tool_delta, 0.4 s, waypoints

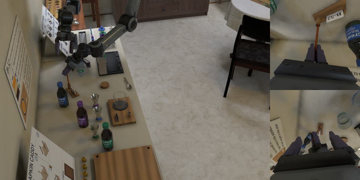R -462 1018 1662, -15 92 -37, 67 37 64, 94. L -460 1115 1581, -64 77 4, -6 0 -100, 11. Base. Camera 1251, -2 62 78, 100 3 0

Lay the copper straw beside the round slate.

R500500500 L542597390475505469495 B500500500
